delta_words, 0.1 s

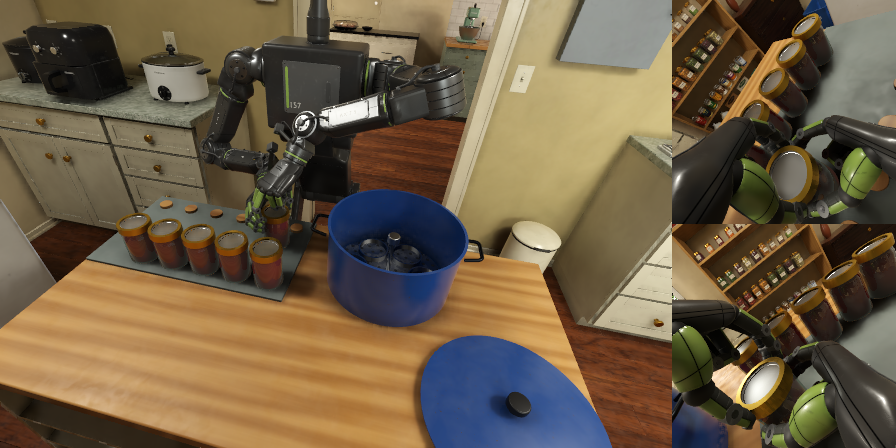R -134 520 690, 61 31 -73, -77 1 -64, 61, tips 15 9 124, 24 85 125, 6 85 125, -10 43 56, -22 42 51. L -130 484 684, 1 100 -1, 73 0 69, 64, tips 15 -7 124, 24 -86 125, 6 -86 125, -10 -42 56, -22 -41 51. Base. Camera 596, 3 60 80, 100 -5 0

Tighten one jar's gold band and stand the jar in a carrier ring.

R right 1 away 1 ccw 8 close 15t503530495i499486499m500484497r500500500l500500500 L right 2 down 4 tipaway 1 cw 22 tipright 1 close 15t502467495i498514499m500514497r500500500l501501500 B500500500
